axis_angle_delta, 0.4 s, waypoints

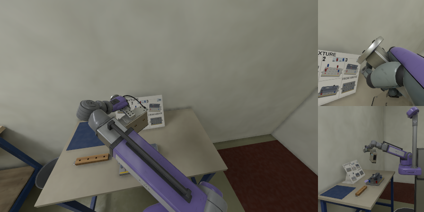R 580 201 409, 36 -23 -90, 54 -74 41, 0, tips 36 67 99, 19 32 74, 6 28 73, -8 26 70, -19 29 66. Base. Head -16 39. Camera 39 149 840, 74 -22 -63, -28 -96 0

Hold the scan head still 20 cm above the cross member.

position: -1.3 -0.3 -1.1; rotation: -0.29 0.94 0.15 6.9; thumb: -0.2 0.5 -0.4; index: 0.0 -0.1 0.1; ring: 0.0 0.0 -0.2; little: 0.3 0.0 -0.7
base: 0.0 0.0 0.0
